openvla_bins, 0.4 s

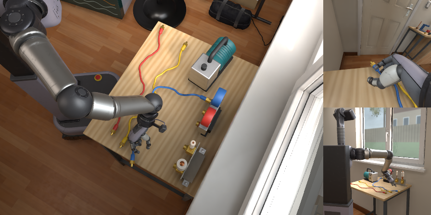R -71 158 1056, 26 74 62, -92 38 -6, 16, tips 12 20 104, 13 60 106, 5 36 62, -8 34 55. Base. Camera 1101, -2 -34 -94

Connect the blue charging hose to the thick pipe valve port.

113 122 134 137 145 179 48 128 129 129 128 128 128 128 128 128 128 128 128 128 128 128
